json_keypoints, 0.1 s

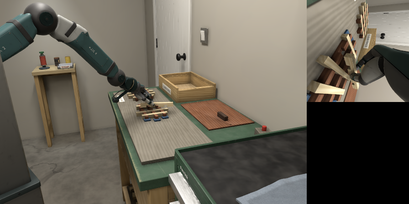R 44 -731 67, -51 -49 -71, 69 -73 1, 1, tips 15 33 124, 16 57 125, 6 40 64. Base. Camera -777 11 465, 70 -64 -34, -68 -73 -4
{"arm": {"points": [105.5, -672.4, 151.3, 37.1, -724.0, 66.6, 51.3, -738.9, 66.8], "thumb": [15.1, 32.9, 123.7], "index": [16.0, 56.7, 125.0], "middle": [5.7, 40.2, 63.9]}, "base": [0.0, 0.0, 0.000]}

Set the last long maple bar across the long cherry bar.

{"arm": {"points": [105.2, -672.4, 151.3, 37.0, -724.2, 66.6, 50.8, -738.7, 66.8], "thumb": [16.2, 44.3, 120.2], "index": [17.9, 45.7, 121.1], "middle": [5.5, 40.2, 64.0]}, "base": [-49.3, -1.8, 0.077]}
